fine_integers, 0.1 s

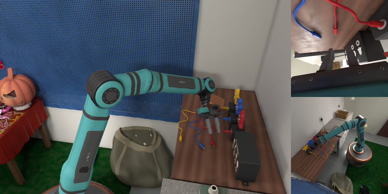R 790 55 79, -3 -72 -70, 100 -5 0, 32. Base. Camera 287 -709 873, 18 81 -56, 97 -23 -3
78992,5476,7917,17977,17100,-7593,3154,0,0,0

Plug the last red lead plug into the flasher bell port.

78422,4995,6245,18663,16482,-7974,3154,-2,0,0
